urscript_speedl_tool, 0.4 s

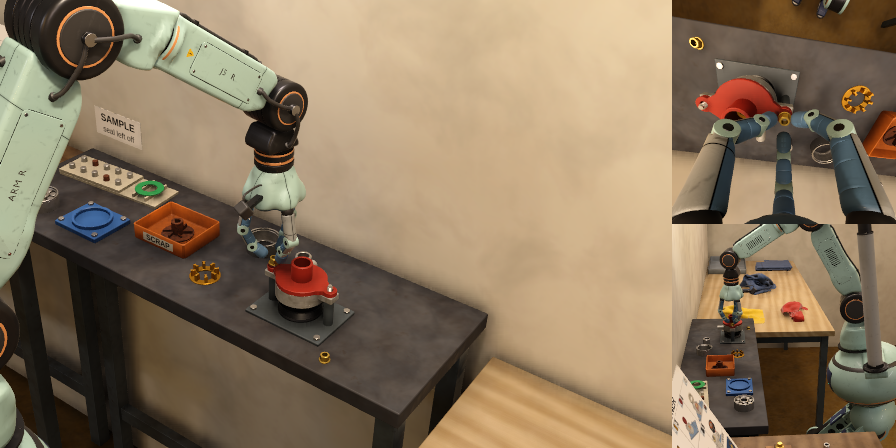R -58 754 1126, 2 100 -2, -56 3 83, 20, tips 0 -17 147, 16 9 146, -16 9 147. Base. Camera 855, 3 53 85, 100 -5 0

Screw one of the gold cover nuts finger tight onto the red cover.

speedl(in_tool([0.000, 0.000, 0.015, 0.00, -0.01, -1.89]), a=5)
rq_move(220)
set_thumb([0.000, 0.000, 0.000])
set_index([0.000, 0.000, 0.000])
set_middle([0.000, 0.000, 0.000])
set_base([0.000, 0.000, 0.000])
